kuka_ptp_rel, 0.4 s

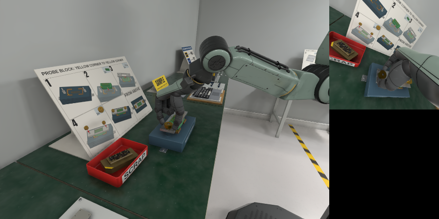R joints -45 6 103 -27 -83 46, 496 306 88, 0 0 -100, 100 -6 0, 21, tips 19 28 149, 20 85 150, 8 52 90, -13 49 79. Torso joints 729. Camera 206 703 353, 56 -72 -40, -78 -62 3

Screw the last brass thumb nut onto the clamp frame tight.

PTP_REL {A1 0.01, A2 0.02, A3 -0.38, A4 -0.02, A5 0.30, A6 0.15}
GRIP(11.4)
SET_thumb({thumb_x 0.1, thumb_y 0.6, thumb_z 0.1})
SET_index({index_x 1.3, index_y -7.6, index_z 0.1})
